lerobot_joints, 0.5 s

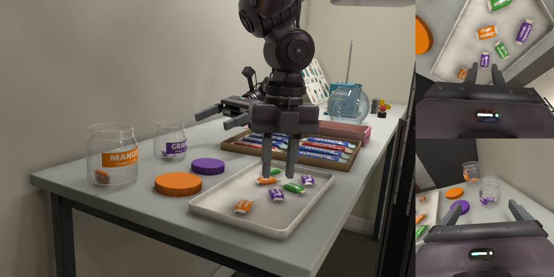R joints 37 56 -122 101 58 2 -130, 378 -130 85, 75 61 -26, 63 -78 0, 110. L joints 76 41 -126 123 -55 -32 80, 255 154 56, 0 0 -100, -100 -8 0, 31. Torso joints 845. Base. Camera 364 770 265, 3 -97 -24, -100 -4 3
{"right_j1.pos": 37.4, "right_j2.pos": 55.8, "right_j3.pos": -122.2, "right_j4.pos": 101.0, "right_j5.pos": 58.1, "right_j6.pos": 1.7, "right_j7.pos": -129.5, "right_grip.pos": 100, "left_j1.pos": 76.2, "left_j2.pos": 40.7, "left_j3.pos": -125.7, "left_j4.pos": 122.9, "left_j5.pos": -55.4, "left_j6.pos": -32.0, "left_j7.pos": 80.1, "left_grip.pos": 28, "t1.pos": 845.2, "forward.pos": 0.0, "left.pos": 0.0, "turn_left.pos": 0.0}

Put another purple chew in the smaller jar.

{"right_j1.pos": 37.3, "right_j2.pos": 55.5, "right_j3.pos": -122.2, "right_j4.pos": 100.6, "right_j5.pos": 58.2, "right_j6.pos": 1.7, "right_j7.pos": -129.4, "right_grip.pos": 100, "left_j1.pos": 70.2, "left_j2.pos": 39.5, "left_j3.pos": -125.8, "left_j4.pos": 116.3, "left_j5.pos": -50.1, "left_j6.pos": -33.9, "left_j7.pos": 73.4, "left_grip.pos": 28, "t1.pos": 846.9, "forward.pos": 0.0, "left.pos": 0.0, "turn_left.pos": 0.0}
